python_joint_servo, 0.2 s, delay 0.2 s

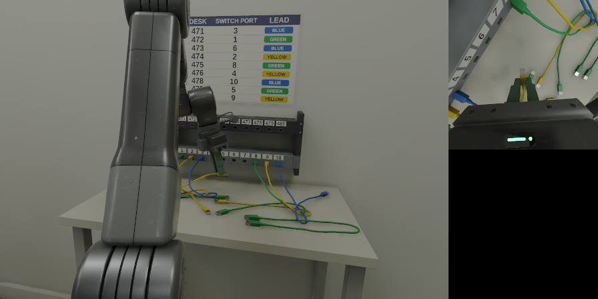R joints -33 34 78 -16 65 69, 570 194 889, 17 -18 -97, -50 -86 7, 12. Torso joints 312. Base. Camera -145 -244 1144, 84 50 -22, 51 -86 3
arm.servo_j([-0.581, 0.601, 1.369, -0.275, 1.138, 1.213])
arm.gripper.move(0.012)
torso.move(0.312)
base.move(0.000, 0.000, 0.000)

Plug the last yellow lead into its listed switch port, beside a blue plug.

arm.servo_j([-0.608, 0.502, 1.461, -0.247, 0.901, 0.674])
arm.gripper.move(0.000)
